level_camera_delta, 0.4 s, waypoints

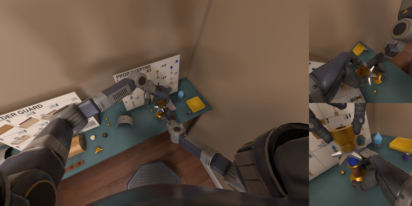R 43 759 384, -60 69 39, 53 -1 85, 29, tips 22 17 125, 18 77 125, 7 45 63, -10 42 56, -22 42 51. L 39 610 387, 0 100 1, -98 0 -18, 31, tips 20 -22 124, 23 -70 125, 5 -67 125, -10 -41 57, -21 -41 52. Base. Camera 1573, 0 84 53, 100 0 0

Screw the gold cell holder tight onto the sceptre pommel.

R502512499498500499485t494513498i499488498m500500500r500500500l501499501 L501501499499539500485t494471491i499516496m501513495r500499499l500499499 B500500500
